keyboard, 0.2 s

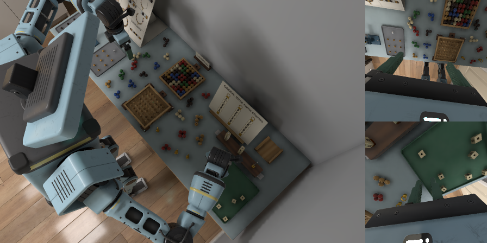R 99 1226 212, 1 100 -1, 40 -1 -92, 23. L -277 1018 685, 0 100 0, 58 0 -82, 110. Base. Camera 1310, -3 94 33, 100 3 0

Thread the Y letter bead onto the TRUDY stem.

R> a35 f17 s22 e9
